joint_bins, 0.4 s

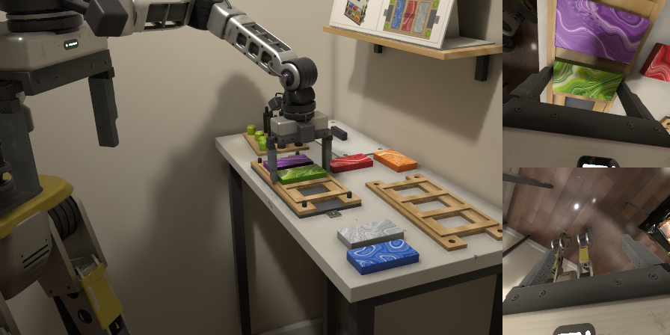R joints 115 56 -94 122 -69 97 -114, 348 -205 295, 0 0 -100, 0 -100 0, 110. L joints 84 75 -110 97 -95 64 -27, 389 421 34, 0 0 -100, 76 64 0, 110. Torso joints 452. Base. Camera 701 -591 465, -36 86 -37, 93 37 -5

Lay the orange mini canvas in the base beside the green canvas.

128 128 128 128 128 128 128 255 132 131 131 132 129 134 132 255 128 128 128 128
